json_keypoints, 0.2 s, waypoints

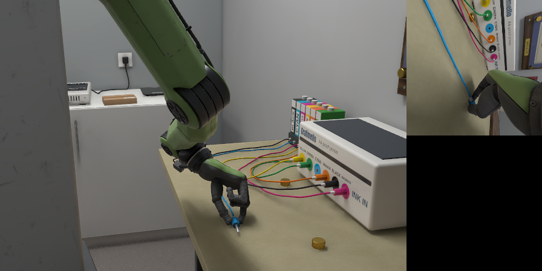R 127 -481 14, -64 15 -75, -24 -97 1, 3, tips 15 34 124, 16 60 126, 6 44 69, -10 41 61. Base. Camera -643 -54 461, 87 -40 -28, -42 -91 -1
{"arm": {"points": [204.6, -499.5, 103.9, 130.1, -469.9, 13.9, 124.5, -492.1, 14.2], "thumb": [14.8, 34.0, 124.1], "index": [16.2, 59.7, 125.9], "middle": [6.1, 44.2, 68.7], "ring": [-9.9, 40.5, 60.7]}, "base": [0.0, 0.0, 0.000]}

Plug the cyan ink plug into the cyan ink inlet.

{"arm": {"points": [207.5, -505.2, 131.4, 132.7, -476.9, 41.4, 127.8, -496.3, 41.5], "thumb": [15.8, 40.7, 122.1], "index": [16.8, 51.2, 122.8], "middle": [6.2, 44.2, 64.4], "ring": [-9.9, 41.5, 57.7]}, "base": [-0.1, 0.0, 0.000]}
